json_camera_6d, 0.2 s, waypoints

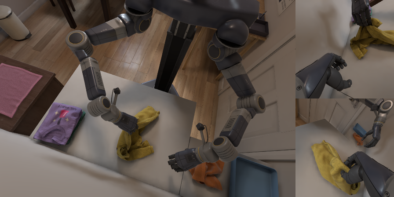R -95 134 716, -11 40 91, 95 30 -2, 2, tips 16 41 122, 20 58 125, 4 59 124, -12 56 122, -28 57 109. L 143 282 661, -11 42 90, 94 -24 23, 46, tips 15 -16 125, 21 -77 126, 4 -77 125, -13 -77 122, -28 -80 109. Base. Camera 1615, 7 -41 -91
{"right": {"position": [-0.095, 0.134, 0.716], "rotation": [0.279, -0.866, 0.415, 0.954, 0.298, -0.019], "gripper": 0.002, "thumb": [0.016, 0.041, 0.122], "index": [0.020, 0.058, 0.125], "middle": [0.004, 0.059, 0.124], "ring": [-0.012, 0.056, 0.122], "little": [-0.028, 0.057, 0.109]}, "left": {"position": [0.143, 0.282, 0.661], "rotation": [-0.308, -0.877, 0.369, 0.945, -0.236, 0.227], "gripper": 0.046, "thumb": [0.015, -0.016, 0.125], "index": [0.021, -0.077, 0.126], "middle": [0.004, -0.077, 0.125], "ring": [-0.013, -0.077, 0.122], "little": [-0.028, -0.080, 0.109]}, "base": [0.000, 0.000, 0.000]}

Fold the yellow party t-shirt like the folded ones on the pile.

{"right": {"position": [-0.141, 0.117, 0.714], "rotation": [0.248, -0.874, 0.417, 0.966, 0.191, -0.174], "gripper": 0.000, "thumb": [0.016, 0.045, 0.121], "index": [0.020, 0.054, 0.124], "middle": [0.004, 0.057, 0.124], "ring": [-0.012, 0.055, 0.122], "little": [-0.028, 0.057, 0.109]}, "left": {"position": [0.143, 0.282, 0.661], "rotation": [-0.308, -0.877, 0.369, 0.945, -0.236, 0.227], "gripper": 0.045, "thumb": [0.015, -0.016, 0.125], "index": [0.021, -0.076, 0.126], "middle": [0.004, -0.076, 0.125], "ring": [-0.013, -0.077, 0.122], "little": [-0.027, -0.080, 0.109]}, "base": [0.000, 0.000, 0.000]}
